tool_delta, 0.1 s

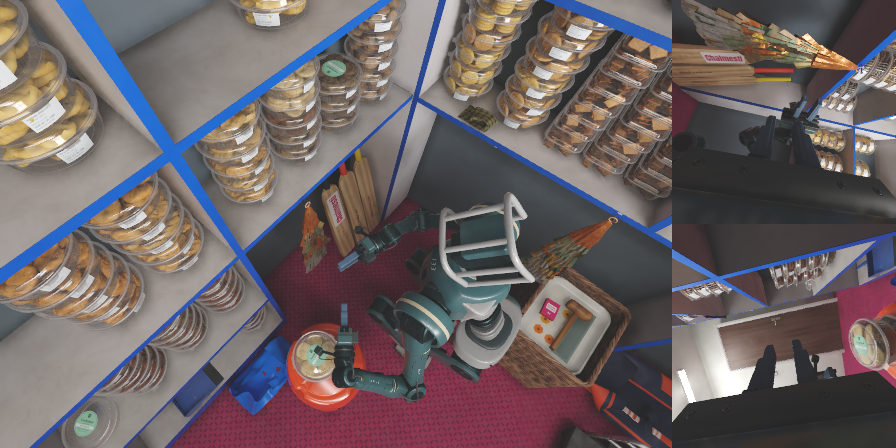R 24 1054 382, -82 2 -57, 0 100 2, 24. L 31 1114 253, 1 1 100, -1 -100 1, 24. Camera 1876, 0 89 46, 100 0 0

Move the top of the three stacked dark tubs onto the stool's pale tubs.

R513457470501508500500 L508530545500493500500
